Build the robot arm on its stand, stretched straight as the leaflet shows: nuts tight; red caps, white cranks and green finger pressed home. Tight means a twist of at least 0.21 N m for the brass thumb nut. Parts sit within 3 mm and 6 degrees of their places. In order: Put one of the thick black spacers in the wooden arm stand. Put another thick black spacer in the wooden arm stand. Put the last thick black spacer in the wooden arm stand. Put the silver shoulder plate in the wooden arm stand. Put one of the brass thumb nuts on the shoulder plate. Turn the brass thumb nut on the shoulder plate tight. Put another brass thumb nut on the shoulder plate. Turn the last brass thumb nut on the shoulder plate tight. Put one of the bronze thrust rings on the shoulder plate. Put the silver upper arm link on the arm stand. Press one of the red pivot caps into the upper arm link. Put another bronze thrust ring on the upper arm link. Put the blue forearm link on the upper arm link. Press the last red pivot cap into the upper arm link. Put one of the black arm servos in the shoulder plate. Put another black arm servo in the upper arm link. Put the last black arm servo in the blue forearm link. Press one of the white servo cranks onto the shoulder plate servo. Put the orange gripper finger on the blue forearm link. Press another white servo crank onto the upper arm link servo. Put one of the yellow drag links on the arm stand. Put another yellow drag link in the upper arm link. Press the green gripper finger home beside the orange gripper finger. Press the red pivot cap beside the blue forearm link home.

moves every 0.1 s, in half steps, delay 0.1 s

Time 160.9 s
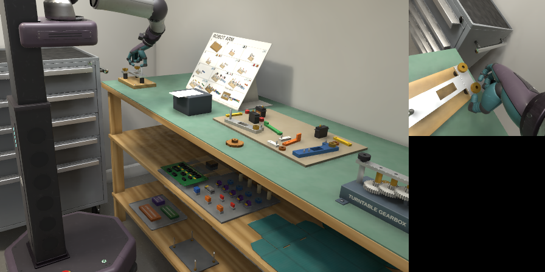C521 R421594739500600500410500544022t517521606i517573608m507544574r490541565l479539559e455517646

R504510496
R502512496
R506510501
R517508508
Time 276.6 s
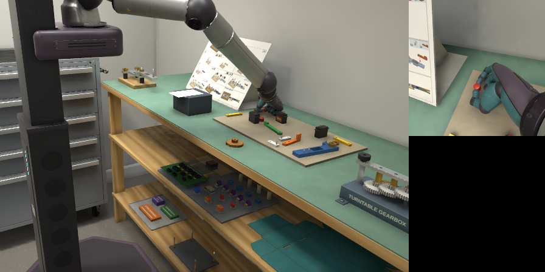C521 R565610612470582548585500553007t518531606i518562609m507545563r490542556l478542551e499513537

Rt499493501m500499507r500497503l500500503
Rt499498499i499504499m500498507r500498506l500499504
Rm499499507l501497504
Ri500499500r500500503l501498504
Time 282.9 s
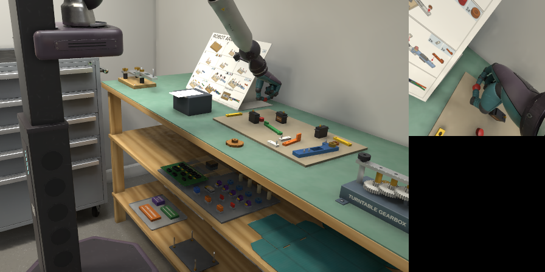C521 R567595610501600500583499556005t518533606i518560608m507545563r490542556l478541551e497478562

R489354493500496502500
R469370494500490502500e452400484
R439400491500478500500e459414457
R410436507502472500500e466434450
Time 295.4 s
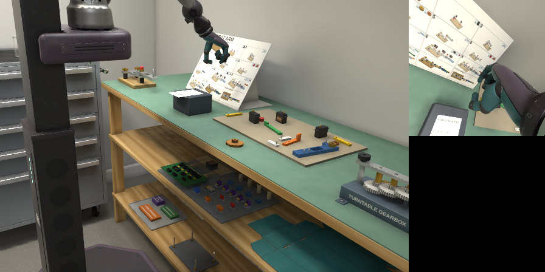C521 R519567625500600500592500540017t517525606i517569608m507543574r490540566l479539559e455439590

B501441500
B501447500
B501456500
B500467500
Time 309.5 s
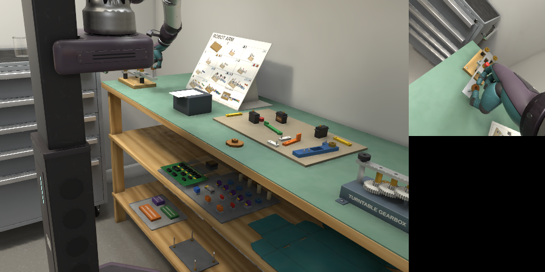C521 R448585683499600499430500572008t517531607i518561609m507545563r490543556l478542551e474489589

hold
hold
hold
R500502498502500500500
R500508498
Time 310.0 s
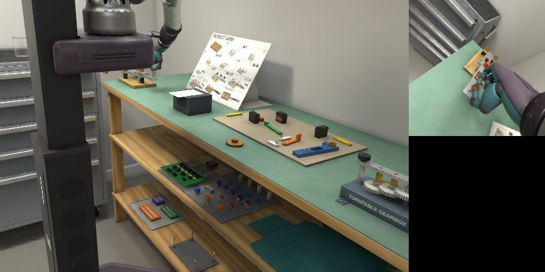C521 R448586683499600499430500572008t517531607i518561609m507545563r490543556l478542551e474490590

R500518498
R498526498
R498530498
R498530496
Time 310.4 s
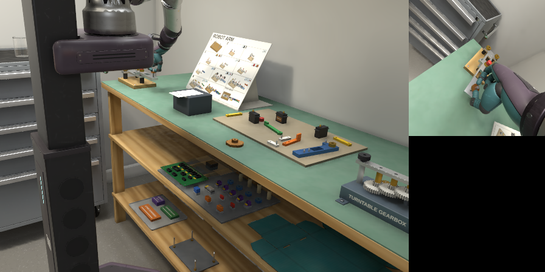C521 R448589684499600499430500572008t517531607i518561609m507545563r490543556l478542551e474492590

R498522498
R498516498
hold
hold
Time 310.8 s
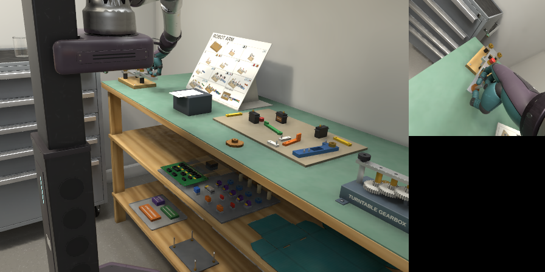C521 R448593684499600499430500572008t517531607i518561609m507545563r490543556l478542551e474496590

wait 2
Rt499503498i501496498
Rt500501500i500499500
Rt500498500i500502500
Rt500495502i499505500
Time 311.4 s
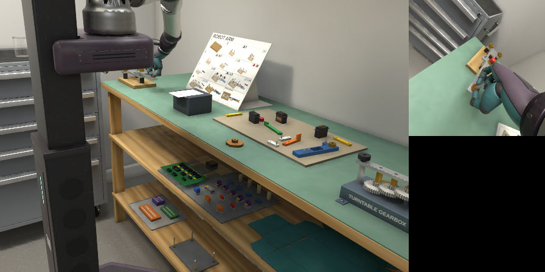C521 R448593684499600500430500572008t517530607i518561609m507545563r490543556l478542551e474496590

Rt499489499i499512499m500499503r500499502l500499501
Rt499491499m500499506r500496503l500498505
R502498496t499495498r500499505l500499504
Rm500500506r500499503l501498504
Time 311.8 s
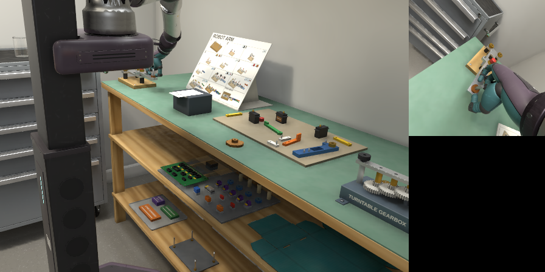C521 R448593684499600499430500572023t516520607i517572608m507544567r490541558l478540553e474496591

Rt500501500m499500505r500501505l501499504
Rm499499505l501499504
R500490496r500501503
R500474496r500500502
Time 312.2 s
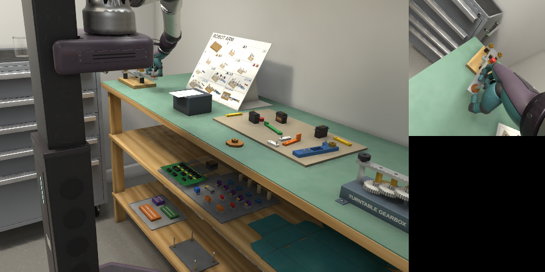C521 R448593684499600499430500572023t516521606i517573608m506544573r490541564l479539558e474496590

R500444496l500500501
R500410496
R507388487500506500500r500499501
R521378471500516500500
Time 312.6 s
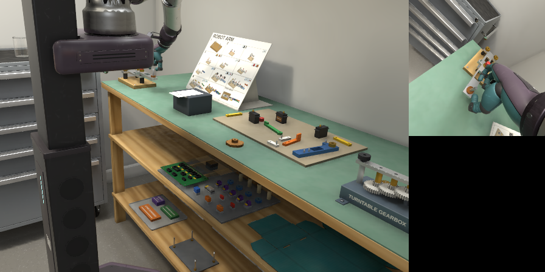C521 R448584684499600500430500572022t516521606i517573608m506543574r490541565l479539560e475490590

R539394451500528500500
R557424433500538500500
R567458420500544500500
R572480413500548500500
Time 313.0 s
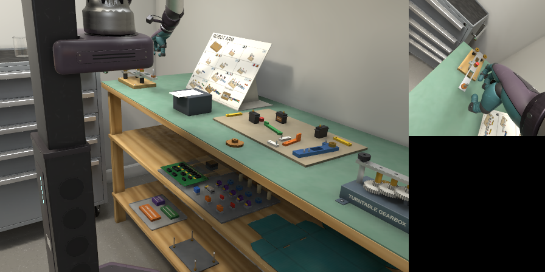C521 R454568676499600500443499582022t516521606i517573608m506543574r490540566l479539560e479471583

R574492413500550500500
R574496411498550500500
R574498411498550500500
R574498411498550498500
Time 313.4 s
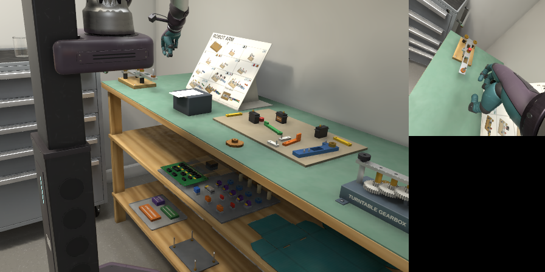C521 R466567663499600500467499595022t516521606i517573608m506543574r490540566l479539560e483457573

R574498413500550498500
R574498413500550498500
R574498413500550500500
R576498410500550500500
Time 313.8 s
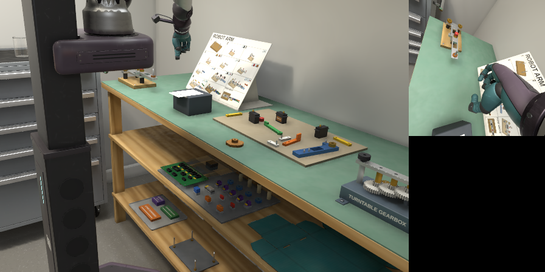C521 R478567649499600500495500600022t516521606i517573608m506543574r490540566l479539560e484448565

R574498413500550500500
R574498411498550498500
R572500413498550498500
R574498413500550498500
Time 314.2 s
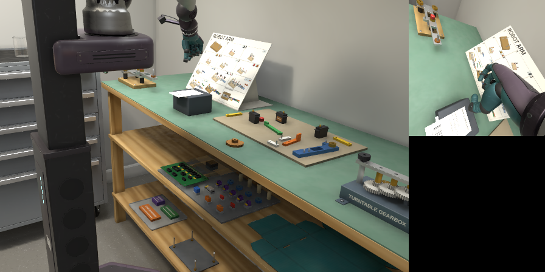C521 R491567635499600500524500597022t516521606i517573608m506543574r490540566l479539560e483442559

R574498413500550500500e499478474
R576498410500550500500e501480474
R574498411500550500500e497482478
R574500411498550500500e494486483
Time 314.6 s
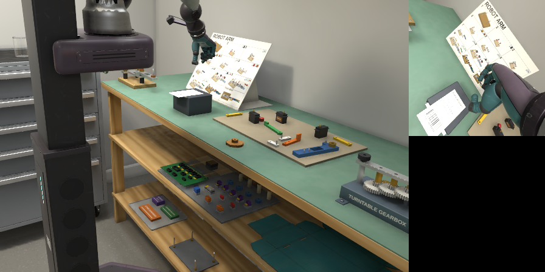C521 R503567621499600501550500587022t516521606i517573608m506543574r490540566l479539560e482438554

R572500413498550498500
R574500413498550498500
R567498418500546500500
R558498431500538500500
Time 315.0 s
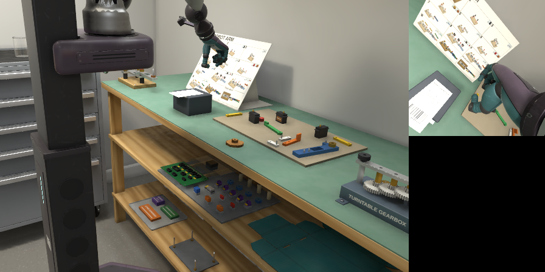C521 R515567607500600500572500569022t516521606i517573608m506543574r490540566l479539560e482436552

R542498449500528500500
R525500469
hold
hold
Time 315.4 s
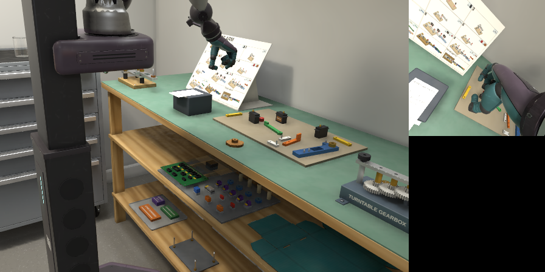C521 R522567600499600500582500558022t516521606i517573608m506543574r490540566l479539560e482435550

R500498496
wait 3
Rt500499501i500501502m500500501
Rt501495508i500508510m500501511
Rt503484516i501520517m499515535
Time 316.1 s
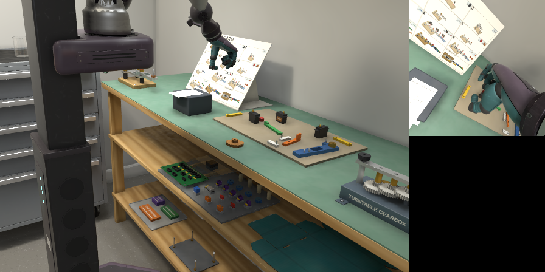C521 R522567600500600500582500558022t516521607i517573608m506543574r490540566l479539560e481435550

Rt501474516i504526514m499537547
Rt499474508i505522505m501557537
Rt497484501i506509500m502547516
Rt497492498i504504499m501529502
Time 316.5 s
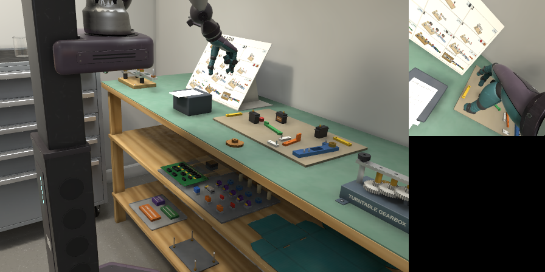C521 R522567600500600500582500558079t518496625i520602625m505578623r490540566l479539560e481435550

hold
hold
Rm500501500
R509498487500506500500t500516501i500488501m500488500
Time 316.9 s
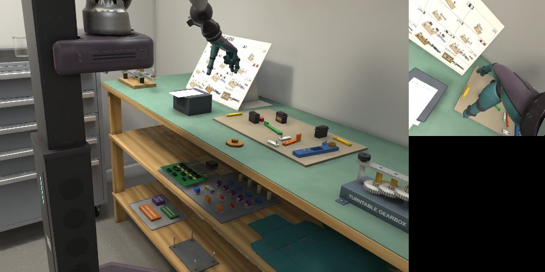C521 R522567600500600500582500558096t515488623i524606624m506606625r490540566l479539560e481435550

R523498469500518500500t500517502
R540500449500530500500t500515501i500487500m500489500
R556500431500538500500t500512500i500489500m500488500
R567498420500544500500t500511500i500488500m500488500
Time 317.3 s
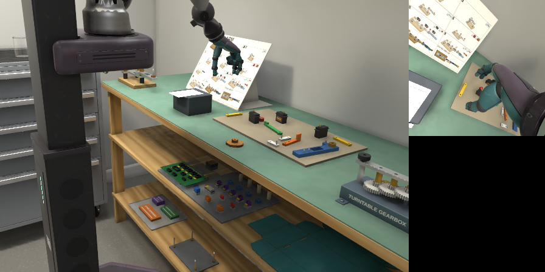C521 R526567595500600500587500549073t515505625i524591625m506594626r490540566l479539560e481435550

R573498415500548498500t500512500i500488500m500488500
R573498415500550498500t500510500i500489500m500488500
R573498415500550498500t500500499i500499500m500499500e502510514
R572498413500550500500t500505499i500497500m500497499r500500499l500500499e500512518
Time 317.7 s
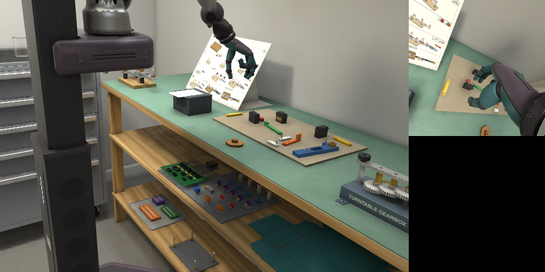C521 R538567582500600500597500524044t515518625i524576626m506578626r490540566l479539560e481435551

R572500413500548500500t500499500r499500500l500501500
R572498413500548500500t500504500i500495500m500495500r500500499l500500499
R573498415500548498500r500500501l500500501
R573498415500550498500t500501500i500499500m501500500
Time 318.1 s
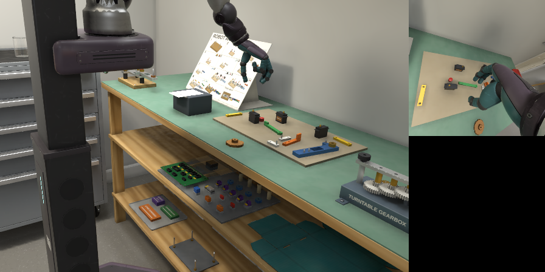C521 R549567568499600500600501496040t515519624i524574626m506576625r490540565l478539559e481437554

R573498415500550498500t500506499i500497499m500498499r500500499l501500499
R572500413500550500500t500501500i500498500m500499500r499500500l501500500
R570500411500550502500t500505500i500497500m500496500r500500499l500500499
R570500411500550502500t500498501i500501501m500499501r500500501l500500501
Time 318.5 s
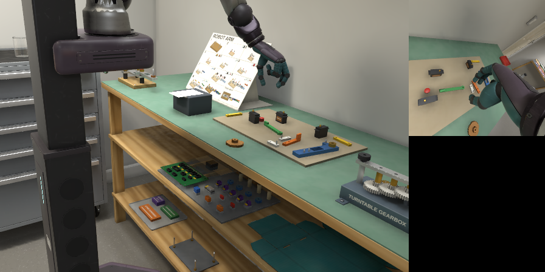C521 R562567555501600500595500469035t515523624i524571625m506574625r490540565l479539559e486440554

R570498413500550500500i500502500
R571498415500550500500t500497500e557524455
R571498415500550500500
R571500415500550500500
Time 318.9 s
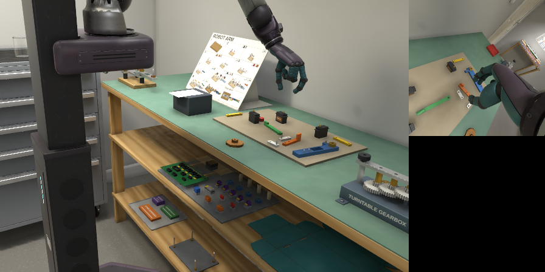C521 R573567541500600500583500444036t515521624i524573625m506573626r490540566l479539560e497443544

R572500413500550500500
R573504415500548500500
R572510413500548500500e556554465
R567532420500546500500
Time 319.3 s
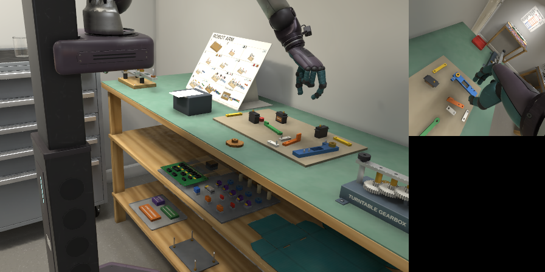C521 R585567527500600500564500423037t515521624i524573625m506573626r490540566l479539560e506448537

R558564429500542500500
R544596446500532498500
R526620467
R510624483500508498500
